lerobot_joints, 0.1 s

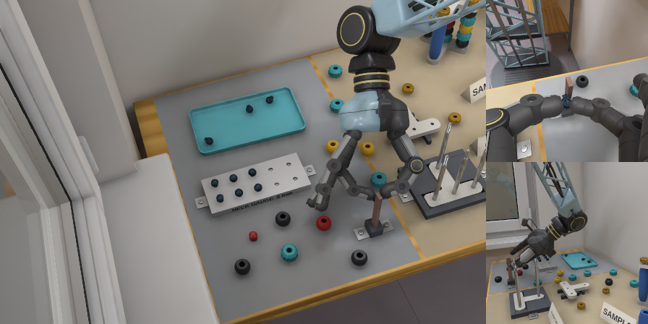R joints 18 58 43 101 -7 80 -49, 501 191 859, -79 16 -59, 20 98 0, 7, tips 0 -17 158, 30 94 177, 0 14 162, -30 105 172. Torso joints 448. Base. Camera -47 462 1715, 62 -6 -78, -19 -98 -8
{"j1.pos": 18.3, "j2.pos": 57.8, "j3.pos": 43.4, "j4.pos": 100.7, "j5.pos": -6.7, "j6.pos": 80.3, "j7.pos": -49.0, "grip.pos": 5, "thumb_x.pos": 0.0, "thumb_y.pos": -16.6, "thumb_z.pos": 158.2, "index_x.pos": 30.3, "index_y.pos": 94.5, "index_z.pos": 176.6, "middle_x.pos": 0.0, "middle_y.pos": 13.7, "middle_z.pos": 161.9, "ring_x.pos": -30.3, "ring_y.pos": 105.4, "ring_z.pos": 172.0, "t1.pos": 448.4, "forward.pos": 0.0, "left.pos": 0.0, "turn_left.pos": 0.0}

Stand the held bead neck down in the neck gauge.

{"j1.pos": 18.1, "j2.pos": 58.7, "j3.pos": 42.8, "j4.pos": 100.4, "j5.pos": -7.3, "j6.pos": 79.7, "j7.pos": -49.3, "grip.pos": 0, "thumb_x.pos": 0.0, "thumb_y.pos": -6.5, "thumb_z.pos": 151.3, "index_x.pos": 30.3, "index_y.pos": 95.1, "index_z.pos": 175.8, "middle_x.pos": 0.0, "middle_y.pos": -3.3, "middle_z.pos": 151.9, "ring_x.pos": -30.3, "ring_y.pos": 108.7, "ring_z.pos": 169.5, "t1.pos": 448.4, "forward.pos": -0.2, "left.pos": 0.0, "turn_left.pos": 0.0}
